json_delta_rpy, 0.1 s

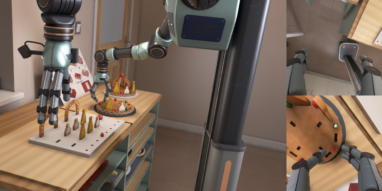R 416 -557 75, 0 0 -100, 84 54 0, 38, tips 0 -29 145, 12 26 147, -12 26 147. L 387 344 343, 0 0 -100, 0 -100 0, 126, tips 0 75 145, 12 -74 147, -12 -74 147. Base. Camera 207 964 573, -2 -96 -29, -100 -1 10

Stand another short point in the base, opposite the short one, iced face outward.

{"right": {"position": {"x": -1.6, "y": 15.2, "z": 12.8}, "rotation": {"roll": -0.1, "pitch": 0.0, "yaw": -3.0}, "grip": 0.29}}
